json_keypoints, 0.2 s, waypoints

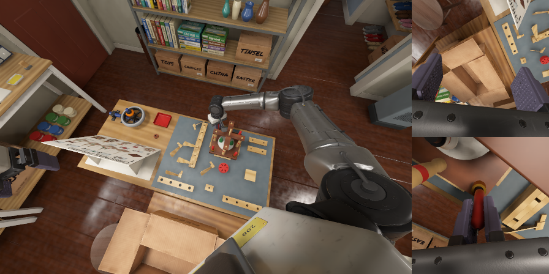R 479 -308 90, -16 2 -99, 10 100 0, 13. L 476 286 502, 0 0 -100, 0 -100 0, 94. Base. Head -35 68. Camera 207 -33 833, 31 -22 -93, -57 -82 0
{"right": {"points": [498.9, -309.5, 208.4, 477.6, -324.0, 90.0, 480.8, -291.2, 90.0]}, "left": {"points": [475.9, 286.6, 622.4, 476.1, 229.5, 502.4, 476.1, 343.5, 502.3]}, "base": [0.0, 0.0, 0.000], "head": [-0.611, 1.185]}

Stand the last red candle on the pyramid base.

{"right": {"points": [494.5, -308.8, 197.2, 472.5, -317.1, 79.1, 474.5, -297.2, 79.0]}, "left": {"points": [475.1, 286.8, 621.8, 475.2, 229.7, 501.9, 475.2, 343.7, 501.8]}, "base": [-0.1, 0.2, 0.000]}
